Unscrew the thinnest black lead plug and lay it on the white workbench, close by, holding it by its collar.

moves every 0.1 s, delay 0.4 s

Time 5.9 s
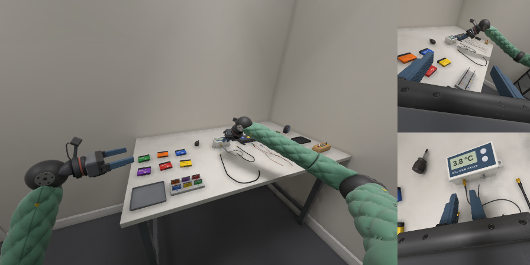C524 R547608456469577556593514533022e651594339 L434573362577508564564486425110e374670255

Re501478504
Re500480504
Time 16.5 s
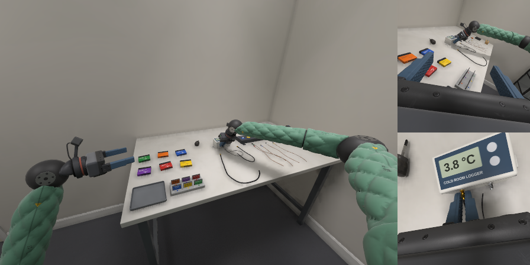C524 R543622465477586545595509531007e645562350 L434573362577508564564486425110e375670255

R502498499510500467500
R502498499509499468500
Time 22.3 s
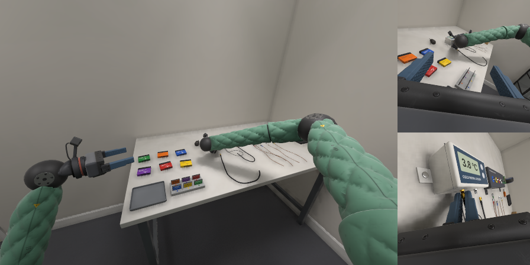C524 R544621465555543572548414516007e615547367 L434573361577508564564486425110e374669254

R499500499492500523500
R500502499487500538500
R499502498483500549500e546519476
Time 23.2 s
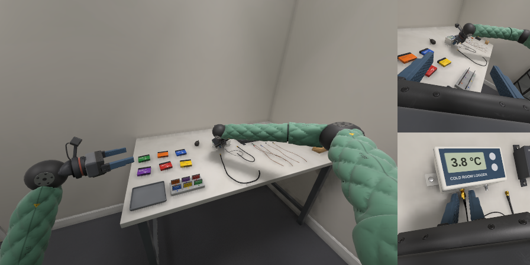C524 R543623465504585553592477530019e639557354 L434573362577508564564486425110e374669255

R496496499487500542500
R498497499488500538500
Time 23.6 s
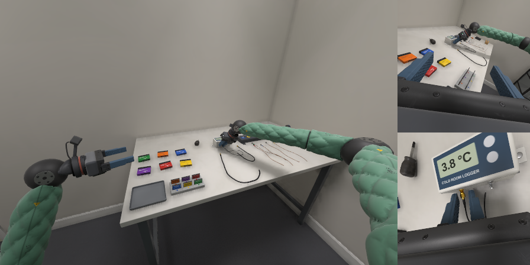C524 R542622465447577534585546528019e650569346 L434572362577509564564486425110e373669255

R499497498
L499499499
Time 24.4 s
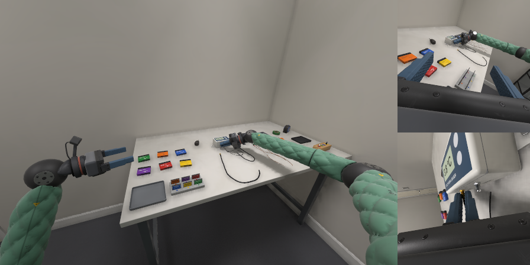C524 R541621465413544524548586516007e651585341 L434572362577508564564486425110e374669255

R500501498509499471500e490465514
R500501498510499469500
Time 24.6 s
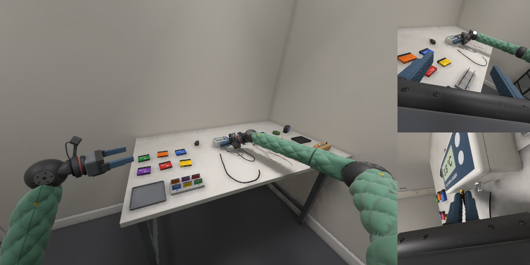C524 R541621465415547525552584517007e651584342 L434572362577508564564486425110e373669255

R500501499510499468500
R501501499510499468500
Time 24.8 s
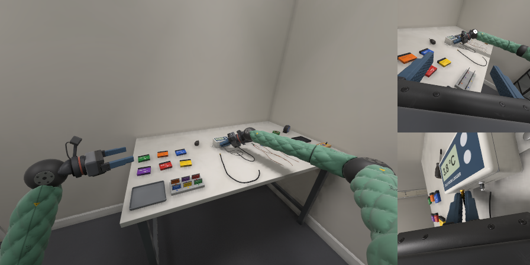C524 R541621465422556527562576520007e651579343 L434572362577508564564486425110e373669255

R501501499510499467500
R501500499510499468500
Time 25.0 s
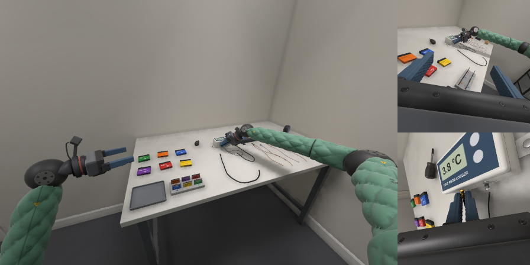C524 R542622465439572533579555526007e650568346 L434573362577508564564486425110e374669255

R501500499510499467500
R501500499510499468500e470484521
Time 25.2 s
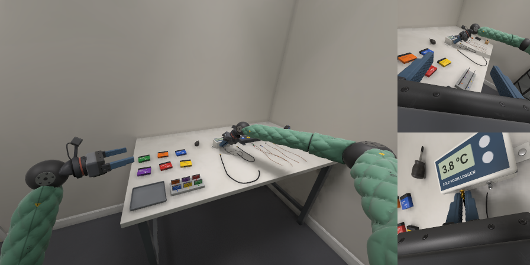C524 R542622465452579537587539528007e648565348 L434573362577508564564486425110e374669255

R501499499510499467500
R501499499510499468500
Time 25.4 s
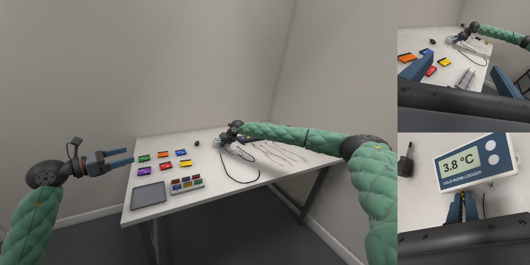C524 R543622465477586545595509531007e643558352 L434573362577508564564486425110e374669255

R502499498510500467500e461491523
R502499498509500467500
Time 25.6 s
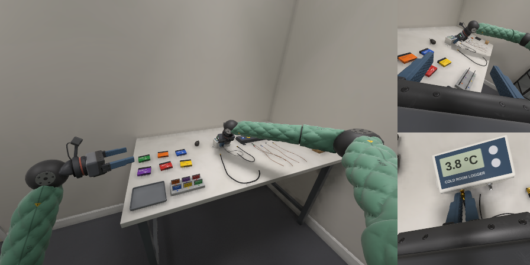C524 R543622465491586550595492531007e641556353 L434573362577508564564486425110e374669255

R502498498509500467500
R501498498508500472500e463497518
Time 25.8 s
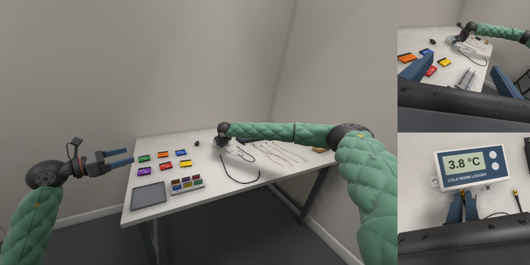C524 R543623465516580558588461529007e632551359 L434573362577508564564486425110e374669254

R501498497506500479500
R501498497503500487500
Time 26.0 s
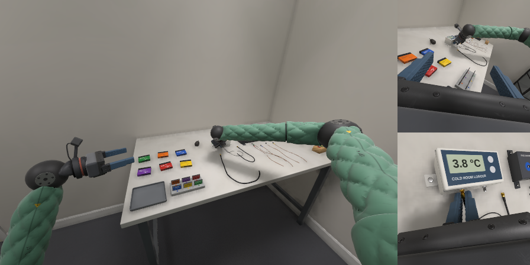C524 R544622465533569564576440524007e625548363 L434573362577508564564486425110e374669254

L501498498
R501499497
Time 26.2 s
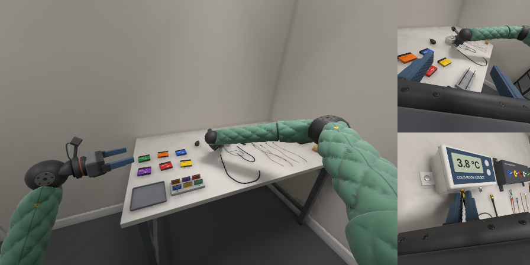C524 R544622465545558568564426521007e622548364 L434573362577508564564486425110e374669254

hold
R501499497500501499512
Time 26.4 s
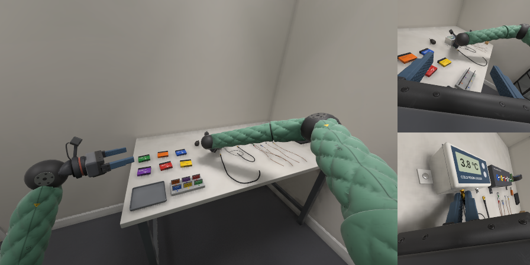C524 R544621465553547571552416517007e616546366 L434573361577508564564486425110e374669254

R500499498
R500499499499501500500
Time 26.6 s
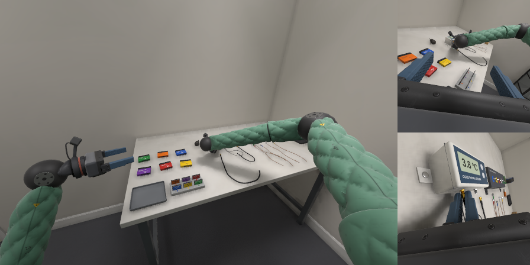C524 R544621465555543572548414516007e615546367 L434573361577508564564486425110e374669254

R499500499497500508500
R499501499493500519500
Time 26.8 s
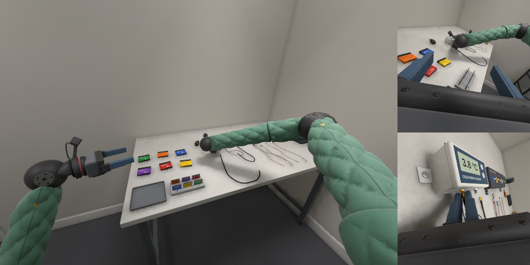C524 R544621465555543572548414516007e615546367 L434573361577508564564486425110e374669254

R500502499489500533500e531511486
R499501499484500547500
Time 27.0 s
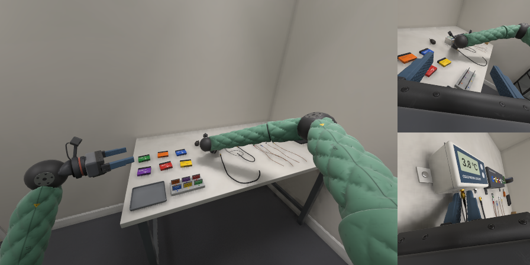C524 R544621465555543572547413515019e614546367 L434573361577508564564486425110e374669255

R498500498482500555500e549520473
R497499498481500558500
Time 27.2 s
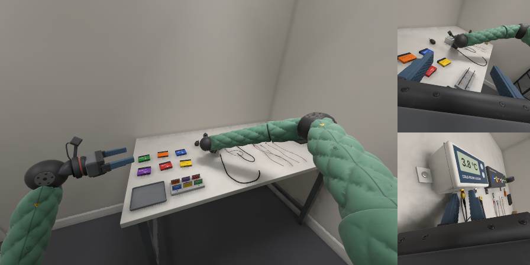C524 R544622465552548570553417518019e618547366 L434573362577508564564486425110e374669255

R496498498483500554500
R496497498485500550500
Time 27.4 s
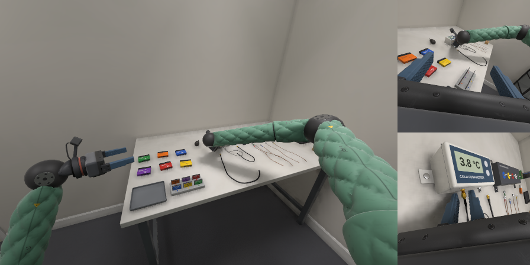C524 R544622465543561567567429522019e622548364 L434573362577508564564486425110e374669254

R496497498486500546500
R497497499487500542500 L498499499
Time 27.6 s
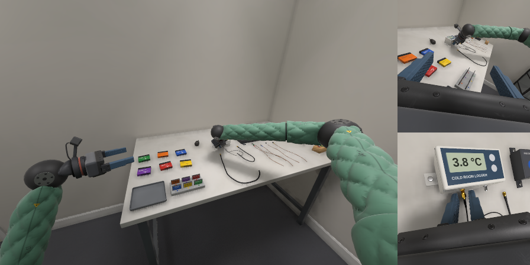C524 R543623465508583555591471530019e638553355 L434572362577508564564486425110e374669255

R497496499488500540500
R497496499488500540500
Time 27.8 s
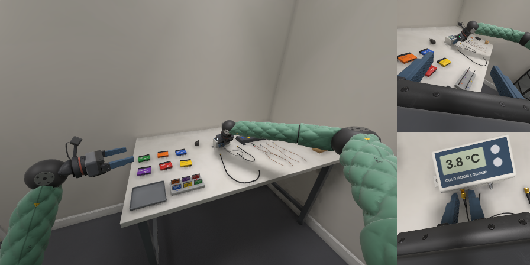C524 R542623465477587544595509531019e645560350 L434572362577509564564486425110e374669255

R498496499490500536500e499544493
R499497499492500528481
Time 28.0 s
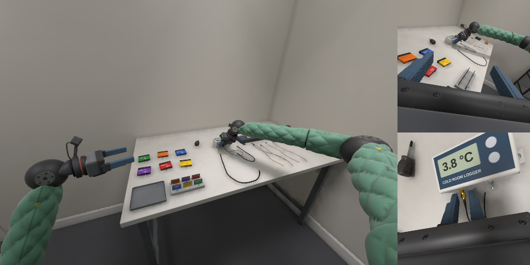C524 R542622465452580536587540528019e649567346 L434572362577509564564486425110e373669255

R499497499496500516500
R498498498
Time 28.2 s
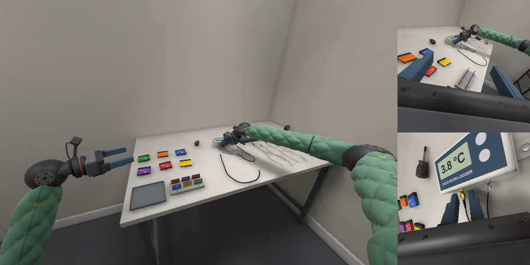C524 R541622465431566530573565523019e651575344 L434572362577509564564486425110e373669255

L500499499
R499500499500500499500 L500499499
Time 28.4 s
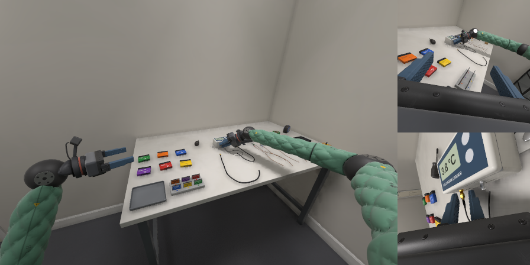C524 R541622465418551526555581518019e651582342 L433573362577509564564486425110e373669254

R500500499501500495500
R500500499503500489500
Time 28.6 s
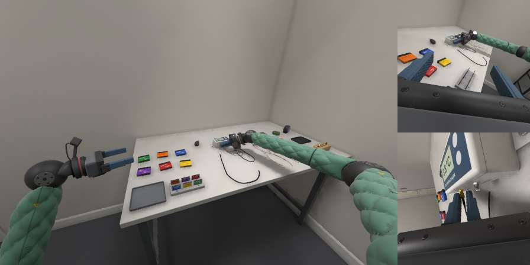C524 R541622465413543524548586516007e651585341 L433573362577508564564486425110e373669254

R500501499505500483500
R500501499507499479500
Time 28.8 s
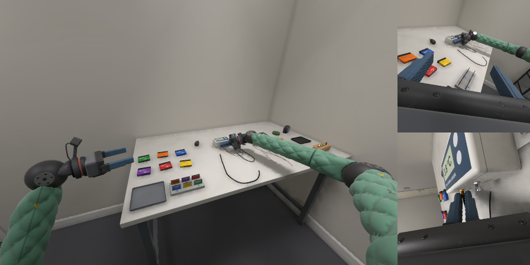C524 R541622465413543524548587516007e651585341 L434573362577508564564486425110e374669254

R500501499509499473500
R500502499510499469500
